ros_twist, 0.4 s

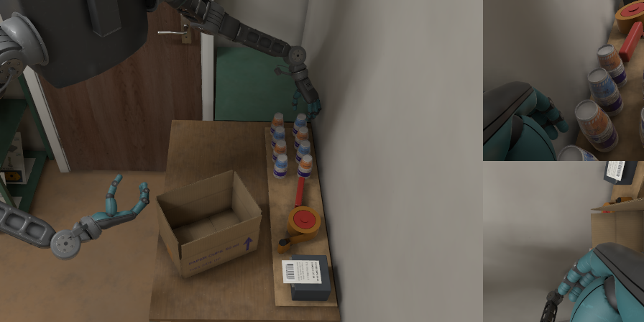R 299 -134 384, -41 79 45, 65 60 -47, 53, tips 15 13 124, 21 81 126, 4 81 125, -12 81 122. L 309 646 125, -1 -8 -100, -100 9 0, 55, tips 15 -12 124, 21 -82 125, 4 -82 125, -12 -83 121. Base. Camera 1010 -547 1398, -42 50 -76, 74 68 5

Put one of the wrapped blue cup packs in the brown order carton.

right_twist: {linear: {x: 0.000, y: 0.000, z: 0.000}, angular: {x: 0.00, y: 0.00, z: 0.00}}
right_gripper: {position: 0.053}
right_thumb: {thumb_x: 0.000, thumb_y: 0.000, thumb_z: 0.000}
right_index: {index_x: 0.000, index_y: 0.000, index_z: 0.000}
right_middle: {middle_x: 0.000, middle_y: 0.000, middle_z: 0.000}
right_ring: {ring_x: 0.000, ring_y: 0.000, ring_z: 0.000}
left_twist: {linear: {x: -0.001, y: 0.000, z: -0.067}, angular: {x: 0.00, y: 0.00, z: 0.00}}
left_gripper: {position: 0.030}
left_thumb: {thumb_x: 0.000, thumb_y: -0.033, thumb_z: 0.000}
left_index: {index_x: 0.000, index_y: 0.034, index_z: 0.000}
left_middle: {middle_x: 0.000, middle_y: 0.033, middle_z: 0.000}
left_ring: {ring_x: 0.000, ring_y: 0.033, ring_z: 0.000}
cmd_vel: {linear: {x: 0.000, y: 0.000}, angular: {z: 0.000}}
